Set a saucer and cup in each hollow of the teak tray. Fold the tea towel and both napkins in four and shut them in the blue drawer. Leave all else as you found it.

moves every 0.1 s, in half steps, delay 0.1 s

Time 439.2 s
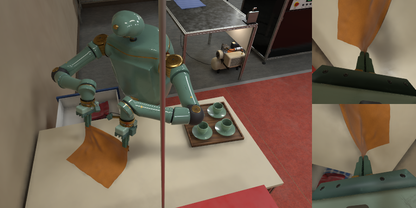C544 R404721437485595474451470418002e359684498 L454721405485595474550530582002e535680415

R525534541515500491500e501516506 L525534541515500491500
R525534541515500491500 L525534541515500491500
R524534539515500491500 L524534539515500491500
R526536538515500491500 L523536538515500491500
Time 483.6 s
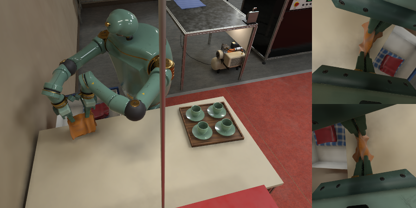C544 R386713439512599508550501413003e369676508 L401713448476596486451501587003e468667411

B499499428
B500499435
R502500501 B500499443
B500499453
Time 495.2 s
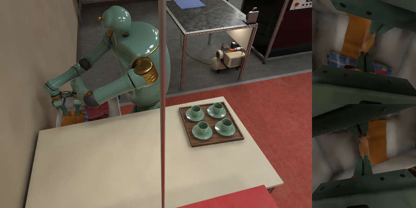C544 R344766499519597483524479405003e369715572 L361766504479594474477522595003e411695459

R496514518515500505500 L498516514514500504500
R498512514512500503500 L499512511512500503500
R500508509508500502500 L500508509508500502500
R500504504 L499504506
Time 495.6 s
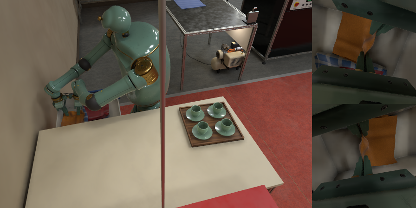C544 R343769503516599493524489404003e369714570 L360769507476596484476511597003e413698457

R500500500502500501500 L498502504502500501500
hold
L503498499
hold
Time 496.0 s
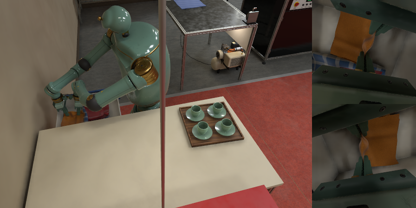C544 R343770503515599495524491403003e369714570 L360770508476596486476509597003e413699457

hold
R500500504502500501510 L498500504502500501506
R499500511502500501521 L497500507504500502521
R498498514504500500500 L496498514504500502500
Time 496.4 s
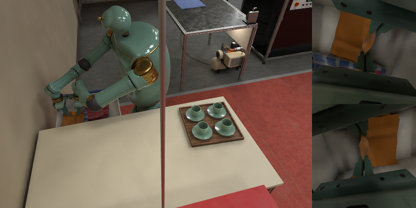C544 R343770503515599496524492403013e369714570 L360770508476596486476508597005e413699457

R499498517504500500512 L497498516504500502511
R498500519506500501500 L496498518505500503500
R497500521 L496500518505500503500
R494498522504500502500 L497500521504500500500
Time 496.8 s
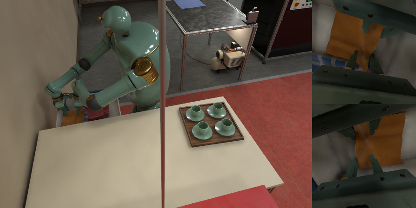C544 R343770507515599499524495403036e368714572 L359770511474596489476505597035e413700459

R496498522504500502500 L496500522504500500500
R496500522504500500500 L496498522504500502500
R497496521504500500500 L497494521504500502500
R497482516 L497482516
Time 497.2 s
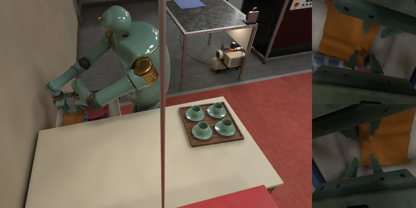C544 R341770511514599501524498403036e368714575 L358770515474596492476502597035e413701461

R499466511502500501500 L499466511502500501500
R500454504 L504454506
R503450499 L504450500
R503448499 L505448498
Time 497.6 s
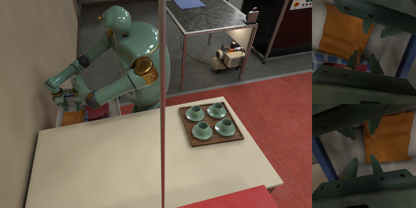C544 R341764514513599503524500403036e366712577 L358764518473596494476500597035e412698461

R503448499 L508448497500502500500
R503450504500506500500 L515450496501508498500
R504454506502514501500 L521454492500514496500
R504458511501522503500 L528458491499520493500
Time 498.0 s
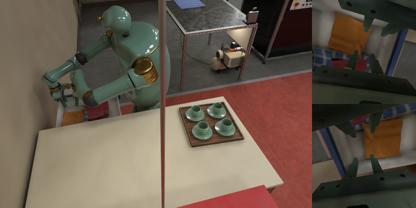C544 R341754514513599503524500403036e362706579 L359754518473596494477500597035e411692457

R505462513501526503500 L534462489499526493500
R503462517499530502500 L536462488500530491500
R503462517501530503500e493482525 L537462486500530491500
R501462516500530504500 L537462486500530491500
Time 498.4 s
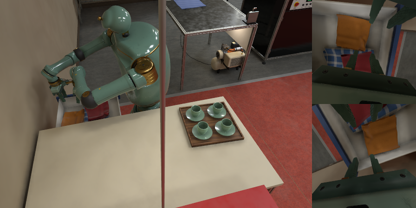C544 R342745517511599501504500400036e359701584 L366744515477597499497501600035e411687450

R501464516500528504500 L537464486500528491500
R503468517501526503500 L535468487500526491500
R502470514499524502500 L532470488500524491500
R502476510499518502500 L527476490501520494500
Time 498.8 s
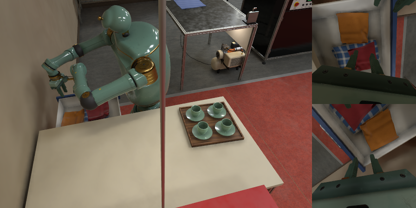C544 R342737520508600499483500402036e357697590 L374737512483598502517501599035e413683444

R503482508502512501500 L519482493500514496500
R502490505
R501496503500502500500 L503498499
R500498500
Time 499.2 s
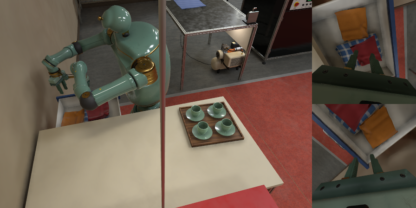C544 R342734522507600498473500404036e356693592 L378733510486599504528500596035e414680441

L502498501
R502498501500500500497 L503498499500502500503
R507500510496506498497 L504498491500506500500
R513502519493512497500 L508496484499510497506
